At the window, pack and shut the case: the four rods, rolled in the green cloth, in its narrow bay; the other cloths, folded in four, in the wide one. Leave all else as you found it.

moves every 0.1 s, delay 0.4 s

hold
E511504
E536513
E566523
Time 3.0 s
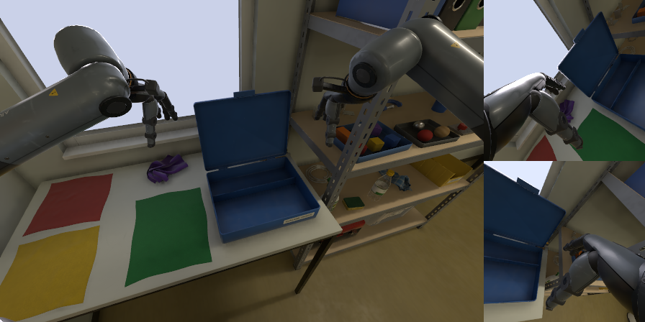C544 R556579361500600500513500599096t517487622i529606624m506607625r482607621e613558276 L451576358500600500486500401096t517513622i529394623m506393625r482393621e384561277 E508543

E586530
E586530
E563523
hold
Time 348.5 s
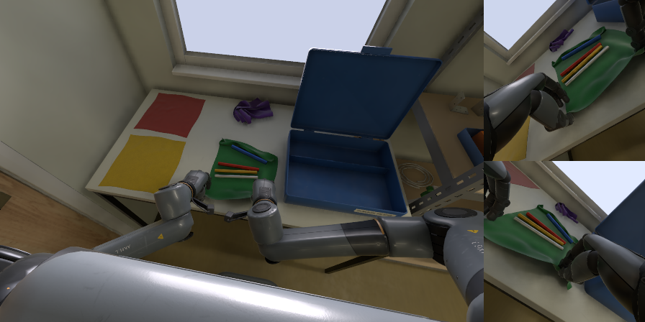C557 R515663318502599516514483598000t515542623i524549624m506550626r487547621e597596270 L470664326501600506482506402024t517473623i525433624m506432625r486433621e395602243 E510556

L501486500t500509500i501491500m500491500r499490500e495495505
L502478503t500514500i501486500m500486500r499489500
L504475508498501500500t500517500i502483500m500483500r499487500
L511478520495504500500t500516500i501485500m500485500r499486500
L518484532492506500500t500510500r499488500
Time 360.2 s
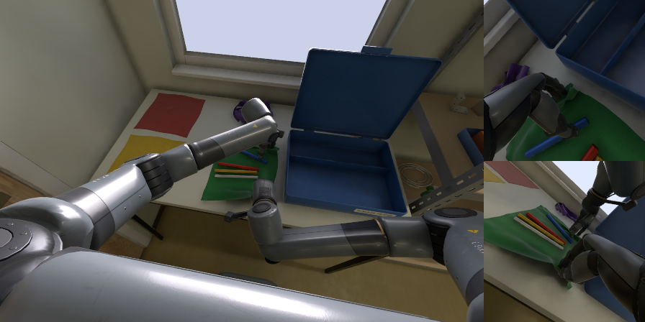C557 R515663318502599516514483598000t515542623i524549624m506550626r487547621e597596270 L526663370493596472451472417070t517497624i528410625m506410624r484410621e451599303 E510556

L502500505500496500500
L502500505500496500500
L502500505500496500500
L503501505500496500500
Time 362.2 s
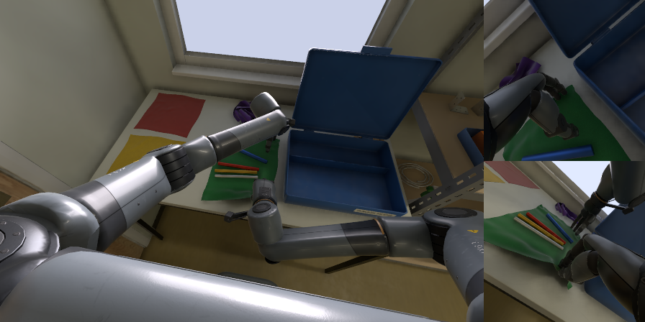C557 R515663318502599516514483598000t515542623i524549624m506550626r487547621e597596270 L531663379500596471473472408070t517497624i528410625m506411625r484410621e463594305 E510556

L488489494500503499500e477503501
L481491492500504499500
L477495490500505499500
L476497489500506499500
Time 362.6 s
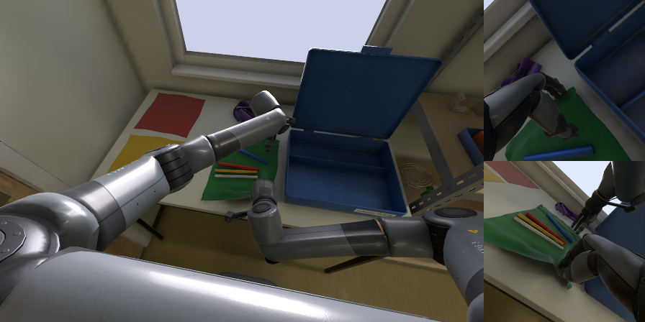C557 R515663318502599516514484598000t515542623i524549624m506550626r487547621e597596270 L531662379500596471473472408071t517497624i528410625m506408625r484410621e462594305 E510556

L476498489499506499500
L476499489499505499500
L476501490499505500500
L476503491499506500500
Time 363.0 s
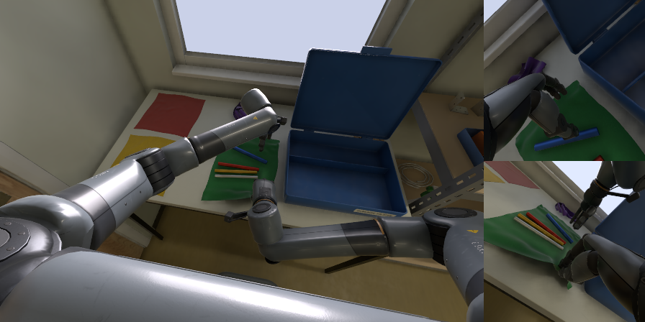C557 R515663318502599516514483598000t515542623i524549624m506550626r487547621e597596270 L523657375500596472467473409071t517497624i528410625m506409625r484410621e450597304 E510556

L477504492500506500500
L480505493500505500500
L484505495499504500500
L488505496499503500500
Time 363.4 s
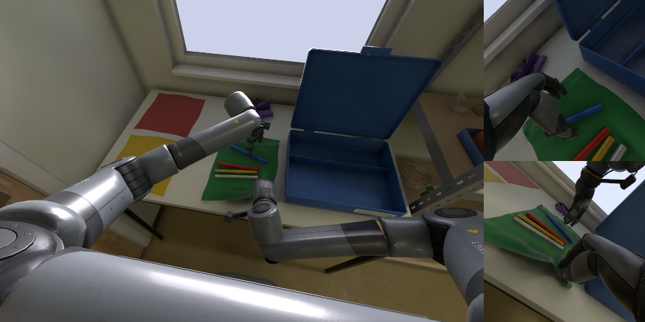C557 R515663318502599516514484598000t515542623i524549624m506550626r487547621e597596270 L513657371498596471460473413071t517497624i528410625m506409625r484410621e438600301 E510556

L493503498
hold
hold
hold
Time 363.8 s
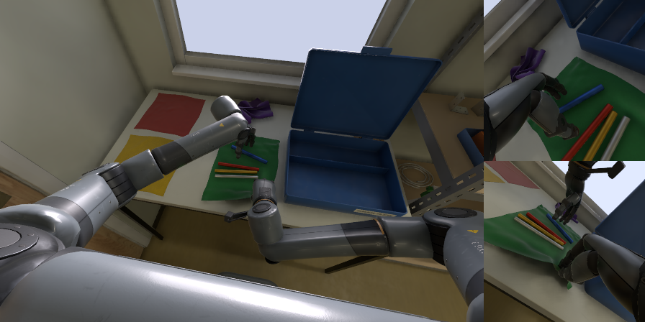C557 R515663318502599516514483598000t515542623i524549624m506550626r487547621e597596270 L504659368496596471453473416071t517497624i528410625m506409625r484410621e430601297 E510556

hold
L500502499500500501500
L500503499500501501500
L500504498501501501500
L500504498
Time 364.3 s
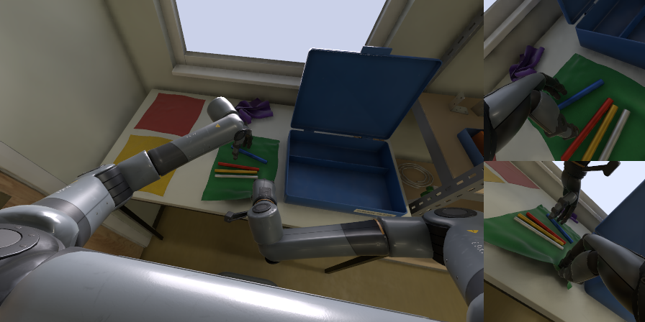C557 R515663318502599516514483598000t515542623i524549624m506550626r487547621e597596270 L502660367496596471452473417071t517497624i528410625m506409625r484410621e429601297 E510556

L500504496500500501500
L500503495500499501500
L500501494
L500500494500498500500
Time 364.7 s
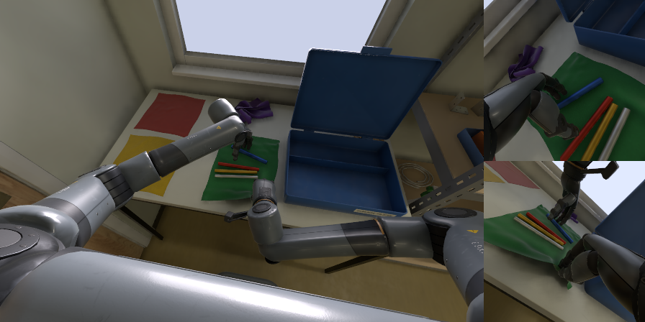C557 R515663318502599516514483598000t515542623i524549624m506550626r487547621e597596270 L502661367494596472451473417071t517497624i528410625m506409625r484410621e429601297 E510556

L500500494500498500500
L500500494500497500500
L500500494500497500500
L501500494500497500500
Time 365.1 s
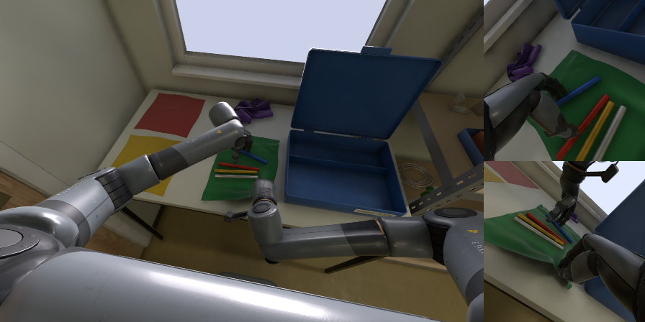C557 R515663318502599516514483598000t515542623i524549624m506550626r487547621e597596270 L502662365494596472452472416071t517497624i528410625m506409625r484410621e428602295 E510556

L501500495500497500500
L501500494500497500500
L501500494500497500500
L500500494500496500500
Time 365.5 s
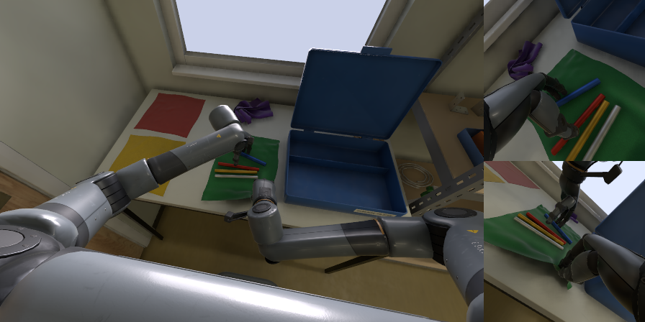C557 R515663318502599516514483598000t515542623i524549624m506550626r487547621e597596270 L502662362495596472456473414071t517497624i528410625m506409625r484410621e427603294 E510556

L500500495500495500500
L501500494500495500500
L501500494500496500500
L500500494500496500500
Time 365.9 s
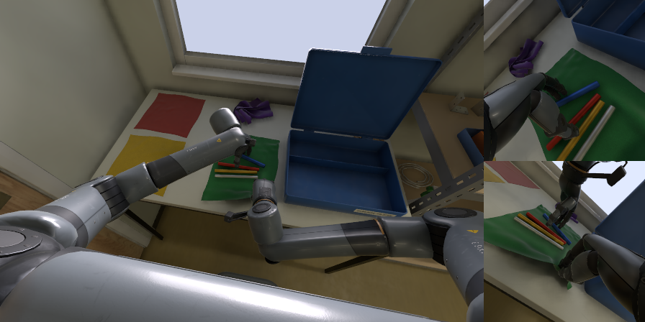C557 R515663318502599516514483598000t515542623i524549624m506550626r487547621e597596270 L503662360497596472460473412071t517497624i528410625m506409625r484410621e427605292 E510556

L500500494500496500500e497501498
L500500494500496500500
L500500494499496500500
L500500494499495500500
